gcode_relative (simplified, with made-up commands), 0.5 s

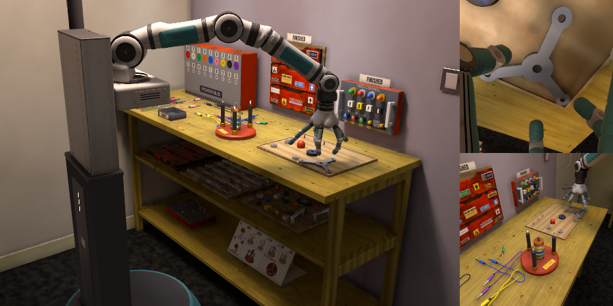R 670 -359 82, 0 0 -100, -34 -94 0, 87, tips 0 -52 146, 111 -36 131, 31 42 146, -30 42 147, -113 -37 129. Base. Camera -574 -1649 704, 51 79 -35, 84 -54 1

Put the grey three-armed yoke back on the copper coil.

G91 G1 X-0.2 Y0.2 Z-9.2 A0.0 B0.0 C0.0 S72.1
M100 (thumb) 0.0 9.5 -1.0
M100 (middle) -5.4 -7.4 -1.0
M100 (ring) 5.6 -7.7 -2.0
